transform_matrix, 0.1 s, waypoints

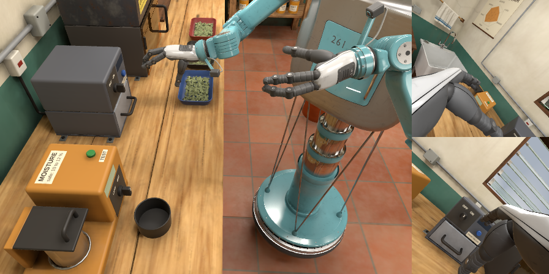R 475 -408 192, 41 -41 -82, 57 -58 57, 96, tips 15 -12 123, 21 106 124, 4 106 125. L 460 -3 413, 34 -93 -17, -93 -36 8, 96, tips 15 12 123, 21 -106 124, 4 -106 125. Camera 920 283 754, -47 -51 -72, -74 67 0
right matrix: 0.711 0.574 0.406 0.475 0.703 -0.583 -0.407 -0.408 0.003 0.575 -0.818 0.192; gripper: 0.096; thumb: 0.015 -0.012 0.123; index: 0.021 0.106 0.124; middle: 0.004 0.106 0.125
left matrix: 0.138 -0.930 0.339 0.460 -0.130 -0.357 -0.925 -0.003 0.982 0.084 -0.170 0.413; gripper: 0.096; thumb: 0.015 0.012 0.123; index: 0.021 -0.106 0.124; middle: 0.004 -0.106 0.125

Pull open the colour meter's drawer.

right matrix: 0.712 0.575 0.403 0.475 0.703 -0.581 -0.412 -0.408 -0.003 0.576 -0.817 0.186
left matrix: 0.138 -0.931 0.339 0.460 -0.130 -0.357 -0.925 -0.003 0.982 0.083 -0.170 0.407
